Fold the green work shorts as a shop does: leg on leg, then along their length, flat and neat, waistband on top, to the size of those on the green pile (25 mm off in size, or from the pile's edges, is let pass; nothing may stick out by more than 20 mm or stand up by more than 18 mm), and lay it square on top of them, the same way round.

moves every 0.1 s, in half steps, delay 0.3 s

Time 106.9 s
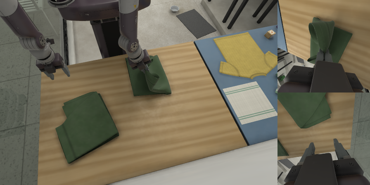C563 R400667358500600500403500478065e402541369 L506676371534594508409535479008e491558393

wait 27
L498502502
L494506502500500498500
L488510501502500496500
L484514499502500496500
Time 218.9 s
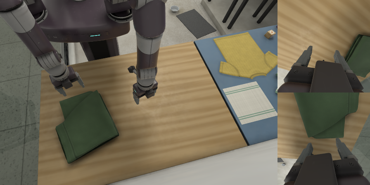C563 R414668339501600500413501451081e402542359 L502676331499600500413500451075e500548338

R470468492
R480478495
R490488497
R496496500
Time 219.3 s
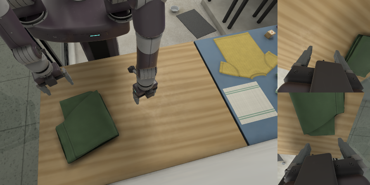C563 R405658336501600500413501451094e396535363 L502676331499600500413500451075e500548338

hold
hold
hold
hold
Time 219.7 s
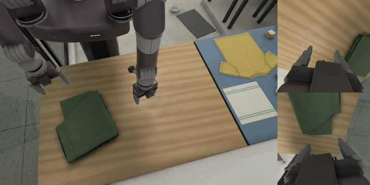C563 R403655335500600500413500451094e395534363 L502676331500600500413500451075e500548338

R496500502
hold
hold
hold
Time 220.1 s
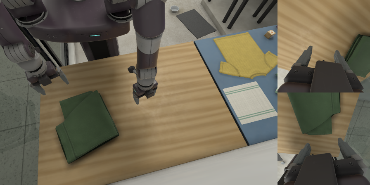C563 R403656335500600500413500451094e395534363 L502676331500600500413500451075e500548338

R500498502
hold
hold
hold
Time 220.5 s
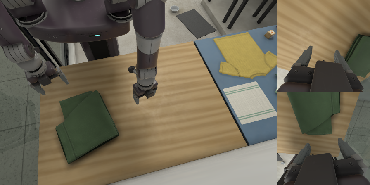C563 R403656335500600500413500451094e395534363 L502676331500600500413500451075e500548338

hold
hold
hold
hold
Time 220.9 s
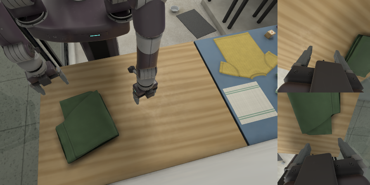C563 R403656335500600500413500451094e395534363 L502676331500600500413500451075e500548338

done
